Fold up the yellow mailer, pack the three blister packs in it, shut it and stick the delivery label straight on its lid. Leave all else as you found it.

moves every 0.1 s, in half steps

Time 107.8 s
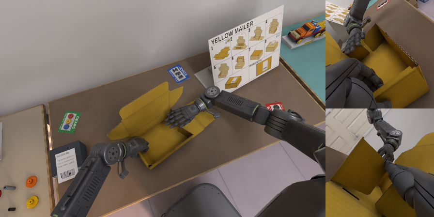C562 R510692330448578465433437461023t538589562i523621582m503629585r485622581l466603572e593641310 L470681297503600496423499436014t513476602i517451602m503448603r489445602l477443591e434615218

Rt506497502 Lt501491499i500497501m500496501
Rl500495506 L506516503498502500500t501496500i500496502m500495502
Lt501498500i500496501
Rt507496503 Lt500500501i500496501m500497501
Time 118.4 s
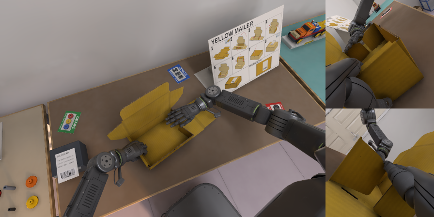C562 R510691331447577465433437461024t540588563i523621582m503629585r485622582l467600574e594642310 L468690296514599510422517440014t515473604i518447605m503446605r489446602l477444591e437623213

Rt504498502
R500512498t502499502 L500504502496500498500t498496499i500501500
R501520494498500496500t502498501l500499501 L502500500488498503500t500499500i500500501r500501500
R503526494497500494500 L504496500479498508500t500501500i500499500m500499500r500499500l500499500
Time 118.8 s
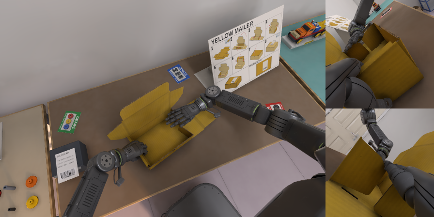C562 R510691331447577465433437462023t539589563i523621582m503629585r485622582l467602573e593642310 L468690296514599508422516439014t514473604i518447605m503446605r489446602l477444591e437623213

R503526494t503498501r500498502l499499501 L506496501476498515500t500501500i500499500m500498500r500498500l500498500
Rt504498502 L506498503478500520500
Rr500498502l498497504 Lm500501500l500499500
Rt504498503r499500500l498497504 L502498502493500507500m500501500
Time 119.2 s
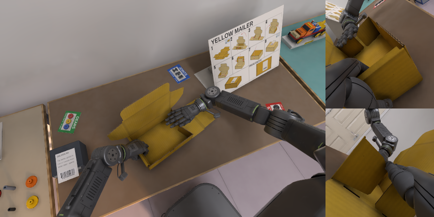C562 R510692331447578465433437462022t537590561i523621582m503629585r486621582l468606568e593642310 L469690296504600495422500438017t514474604i518446605m503444605r489444602l477442591e436619218

Rt505498503r499500499l498496505
Rt504498503l497495506 Lt498498501i500502501m500502501r500503500l500504500
Rt506497503l497494507 Lt498497501i500503501m500504501r500505500l500505500
Rt505497503r500499501l496494507 Lt499496500i500504500
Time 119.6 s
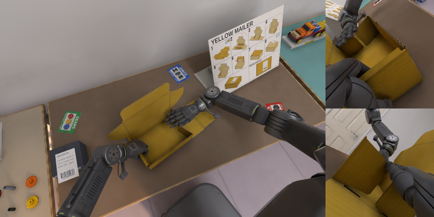C562 R510692331447578465433437462022t536591562i523621582m503629585r485621581l467607567e593642310 L468689296503600494422499437015t513474605i518447606m503446606r489446602l477445591e436619219

Rl496493508 Lt499499500i500506500m500500499r501500500l500504500
Rt506497503l496493508 Lt501489496i500506498m500503498r500502500l500506500
Rt507496503r500499501l497492509 Lt502476491i499511496m500506497r500503499
Rr500499501l497492509 Lt504466483i499517492m500510496r500505498l501501500
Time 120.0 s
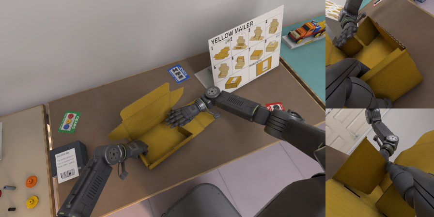C562 R510692331447578465433437461022t536590562i523621582m503629585r485621582l466606567e593642310 L469689296503600494422499438012t513472605i518449606m503448605r489447602l476449592e436619219

Rt508496503l497492509 Lt504467482r501505498l501502500
Rt509496504l497491509 Lt504468483i499516493l501503499
Rr500500501l497491510 Lm501506498l500502500
Rt509495503r500501500l498491510 L506498503500500498500
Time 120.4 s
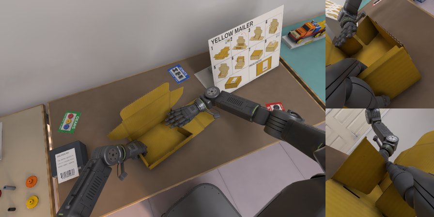C562 R510692331447578466433437461022t537590562i523621582m503629585r485620583l465604569e593642310 L468690296503600494422499438004t513468604i518452604m503451604r490450601l477450592e436619218

Rt507496503r500500501l498491510 L504498502505500493500
Rr500501499l498489511 L504498502510500487500l500502499
Rt509496503r500501499 L502498502514500484500
R504522496r500500499 L500498502514498482500
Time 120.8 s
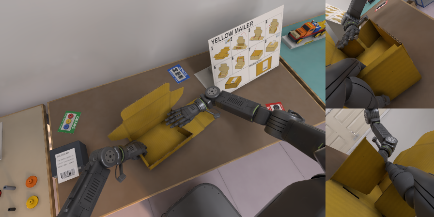C562 R510692331447578466433437461023t537590563i523621582m503629585r485622582l465603571e593642310 L468689295509600499422506438004t513468604i517452604m504451604r490450601l477450592e436621216

Rt510496502r500500499l498489510 L500498502514498482500
Rt510495502 L500496504514498484500
Rr500501500
Rt511495502l498490509 L500498504507496493500i499513494m500504498l501502500
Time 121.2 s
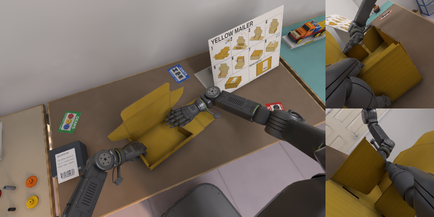C562 R510692331447578466433437461023t537589563i523621582m503629585r485622581l466602572e594642310 L468689296517598505422517440004t513469604i517453604m504452604r490451601l477450591e437623214

Rt510496502
hold
Rr500500499l499491509
Rr501500500
